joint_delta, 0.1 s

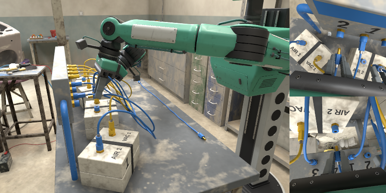R joints 99 15 -99 82 -130 60 71, 794 23 999, 79 15 -60, -19 98 -1, 15. L joints 104 21 -97 62 -90 79 -138, 808 149 1020, 34 0 -94, 1 -100 0, 15. Torso joints 535. Base. Camera 892 829 1270, -32 -88 -36, -94 35 -1

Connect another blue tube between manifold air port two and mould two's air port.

R480496496490461488528485 L487495499486498488482485 B500500500
